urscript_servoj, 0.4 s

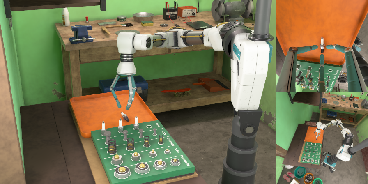R joints 66 54 -63 126 83 -91 -107, 500 -159 76, 4 21 -98, -99 11 -2, 35, tips 0 -24 199, 21 12 199, -20 12 199. Torso joints 358. Base. Camera 401 1334 825, 3 -91 -41, -100 -3 -1
servoj([1.1528, 0.9459, -1.1029, 2.1958, 1.4542, -1.5878, -1.8624])
rq_move(204)
set_thumb([0.000, -0.024, 0.199])
set_index([0.021, 0.012, 0.199])
set_middle([-0.020, 0.012, 0.199])
set_torso([0.358])
set_base([0.000, 0.000, 0.0000])

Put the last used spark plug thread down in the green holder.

servoj([1.2036, 0.8750, -1.1760, 2.1559, 1.4095, -1.7025, -2.1728])
